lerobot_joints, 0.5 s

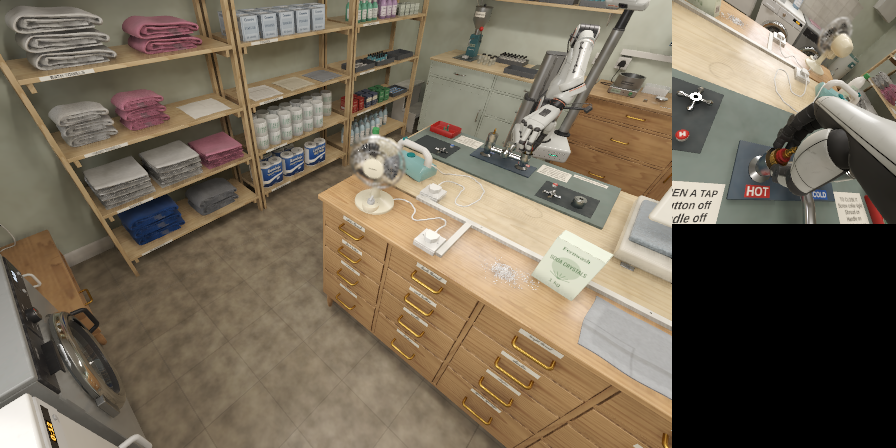R joints 5 -5 120 -46 45 47, 574 -101 983, 1 1 -100, 76 -65 0, 25, tips 21 44 176, 35 89 178, 9 90 178, -14 61 79, -31 60 72. Torso joints 436. Base. Camera 2167 -426 1662, -69 -29 -66, -40 91 2
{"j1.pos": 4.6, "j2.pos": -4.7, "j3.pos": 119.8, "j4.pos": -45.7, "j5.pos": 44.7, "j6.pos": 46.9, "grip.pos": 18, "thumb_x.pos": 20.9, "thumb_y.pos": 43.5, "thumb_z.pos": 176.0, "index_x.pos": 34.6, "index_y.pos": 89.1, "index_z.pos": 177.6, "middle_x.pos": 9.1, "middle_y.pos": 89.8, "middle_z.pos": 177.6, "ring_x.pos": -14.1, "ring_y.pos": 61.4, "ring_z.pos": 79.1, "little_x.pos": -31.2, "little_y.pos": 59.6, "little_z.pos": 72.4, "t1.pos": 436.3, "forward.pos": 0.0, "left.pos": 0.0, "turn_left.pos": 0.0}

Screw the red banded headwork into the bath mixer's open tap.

{"j1.pos": -3.6, "j2.pos": 10.6, "j3.pos": 102.2, "j4.pos": -64.4, "j5.pos": 88.7, "j6.pos": 82.0, "grip.pos": 7, "thumb_x.pos": 24.4, "thumb_y.pos": 65.1, "thumb_z.pos": 169.2, "index_x.pos": 32.5, "index_y.pos": 78.0, "index_z.pos": 174.2, "middle_x.pos": 8.4, "middle_y.pos": 79.8, "middle_z.pos": 173.7, "ring_x.pos": -14.3, "ring_y.pos": 61.9, "ring_z.pos": 78.6, "little_x.pos": -30.5, "little_y.pos": 59.1, "little_z.pos": 72.8, "t1.pos": 436.4, "forward.pos": 0.0, "left.pos": 0.0, "turn_left.pos": 0.0}
